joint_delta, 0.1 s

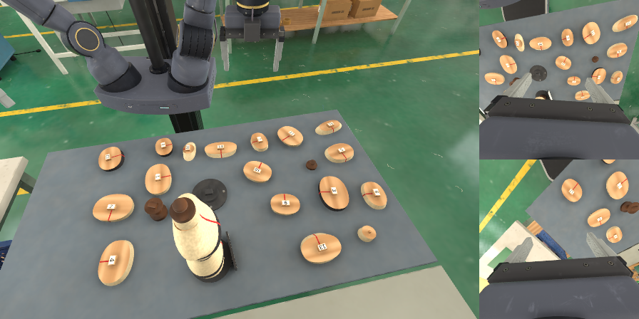R joints 37 16 56 94 -32 85 45, 420 -241 355, 0 0 -100, 37 93 0, 110. L joints 15 -5 -2 94 -19 85 -16, 330 396 389, 0 0 -100, 0 100 0, 110. Torso joints 588. Base. Camera 833 396 691, -58 -4 -81, -5 100 -2

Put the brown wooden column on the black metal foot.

R501499500501501500500500 L500499500500500500500500 B546533545
